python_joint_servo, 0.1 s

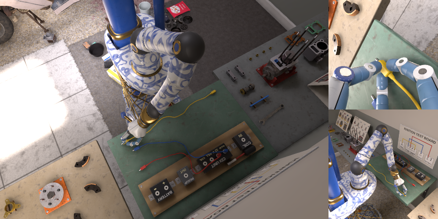R joints -14 47 -36 138 -113 20 13, 332 -277 17, -1 -70 -72, 0 72 -70, 11, tips 0 -11 146, 14 6 146, -13 6 146. Torso joints 520. Base. Camera 647 -227 1013, -33 18 -93, 51 86 -2
arm.servo_j([-0.239, 0.820, -0.627, 2.412, -1.975, 0.341, 0.223])
arm.gripper.move(0.011)
arm.move_thumb(0.000, -0.011, 0.146)
arm.move_index(0.014, 0.006, 0.146)
arm.move_middle(-0.013, 0.006, 0.146)
torso.move(0.520)
base.move(0.000, 0.000, 0.000)

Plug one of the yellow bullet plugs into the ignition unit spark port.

arm.servo_j([-0.235, 0.824, -0.626, 2.407, -1.976, 0.339, 0.222])
arm.gripper.move(0.010)
arm.move_thumb(0.000, -0.008, 0.147)
arm.move_index(0.014, 0.008, 0.146)
arm.move_middle(-0.012, 0.007, 0.146)
